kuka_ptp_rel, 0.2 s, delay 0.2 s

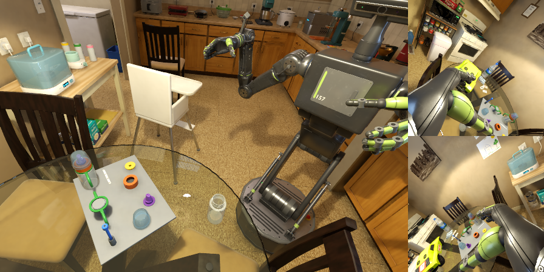R joints -6 41 80 136 -99 90 -102, 303 -445 438, 77 58 -27, 60 -80 0, 96, tips 15 -12 123, 21 106 124, 4 106 125, -13 107 122, -28 104 102. L joints 66 46 -31 138 44 -88 132, 464 119 483, 54 -79 -29, -81 -58 8, 96, tips 15 12 123, 21 -106 124, 4 -106 125, -13 -107 122, -28 -104 102. Torso joints 423. Base. Camera 959 132 693, -56 -53 -64, -73 68 8

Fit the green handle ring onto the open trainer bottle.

R: PTP_REL {A1 0.00, A2 -0.01, A3 0.01, A4 -0.08, A5 0.01, A6 -0.01, A7 -0.07}
L: PTP_REL {A1 0.09, A2 -0.07, A3 -0.07, A4 0.03, A5 -0.03, A6 -0.10, A7 0.06}
SET_base({forward 21.0, left -33.7, turn_left 1.61})
